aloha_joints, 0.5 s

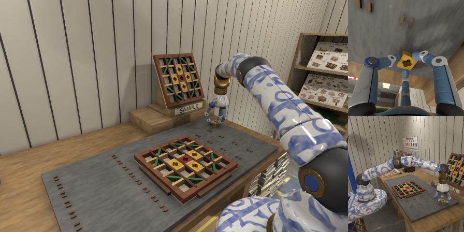R joints 18 62 -17 46 16 74 -28, 637 -260 40, 0 0 -100, 100 -4 0, 34, tips 0 -21 145, 23 10 145, -25 13 146. Torso joints 519. Base. Camera -33 403 452, 78 -48 -39, -51 -86 4
[0.311, 1.081, -0.302, 0.799, 0.279, 1.290, -0.494, 0.24, 0.000, -0.021, 0.145, 0.023, 0.010, 0.145, -0.025, 0.013, 0.146, 0.519, 0.000, 0.000, 0.000]

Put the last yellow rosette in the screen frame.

[0.306, 1.040, -0.304, 0.799, 0.272, 1.330, -0.488, 0.13, 0.000, -0.016, 0.143, 0.009, 0.008, 0.141, -0.011, 0.007, 0.141, 0.519, 0.000, 0.000, 0.000]
